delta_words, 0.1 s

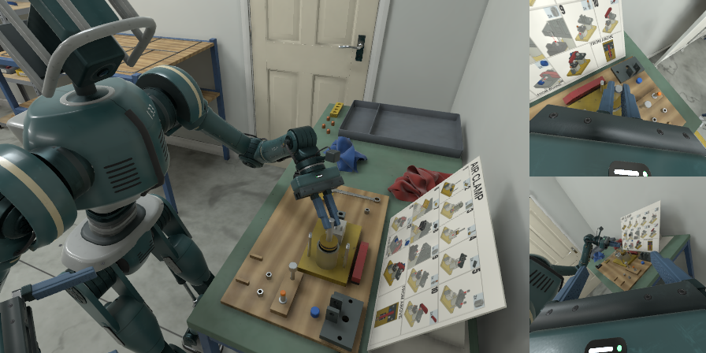R -235 393 231, 84 7 53, 49 30 -82, 110. L 137 526 525, 29 64 -71, -93 0 -38, 13. Base. Camera 1542, -2 60 80, 100 3 0

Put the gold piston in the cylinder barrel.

R right 0 L down 7 tipaway 0 close 13 B500500500
